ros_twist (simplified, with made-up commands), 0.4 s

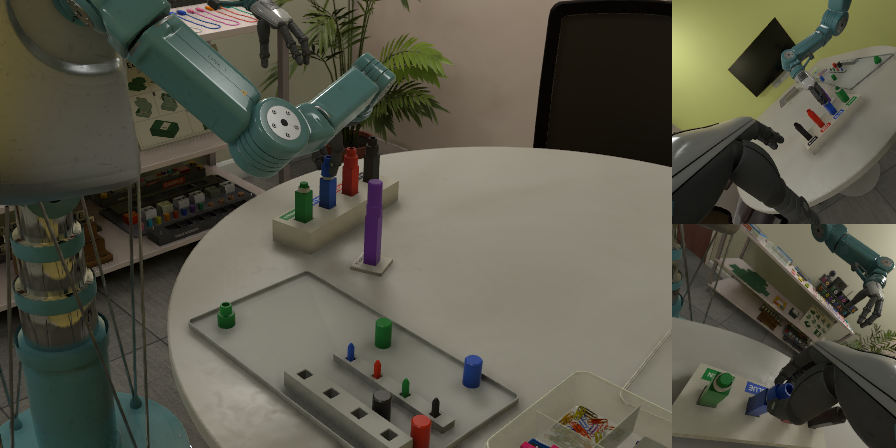R 467 -219 129, 0 1 -100, 11 99 1, 20, tips 14 29 124, 22 64 125, 4 65 125. L 592 103 234, 4 -26 -97, -17 95 -26, 96, tips 15 12 123, 21 -106 124, 4 -106 125. Base. Camera -444 -1375 747, 56 69 -45, 78 -62 2

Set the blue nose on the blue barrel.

right_twist: {linear: {x: 0.001, y: 0.003, z: 0.000}, angular: {x: -0.02, y: 0.02, z: -1.88}}
right_gripper: {position: 0.005}
right_thumb: {thumb_x: 0.000, thumb_y: 0.000, thumb_z: 0.000}
right_index: {index_x: 0.000, index_y: 0.000, index_z: 0.000}
right_middle: {middle_x: 0.000, middle_y: 0.000, middle_z: 0.000}
left_twist: {linear: {x: 0.000, y: 0.000, z: 0.000}, angular: {x: 0.00, y: 0.00, z: 0.00}}
left_gripper: {position: 0.096}
left_thumb: {thumb_x: 0.000, thumb_y: 0.000, thumb_z: 0.000}
left_index: {index_x: 0.000, index_y: 0.000, index_z: 0.000}
left_middle: {middle_x: 0.000, middle_y: 0.000, middle_z: 0.000}
cmd_vel: {linear: {x: 0.000, y: 0.000}, angular: {z: 0.000}}
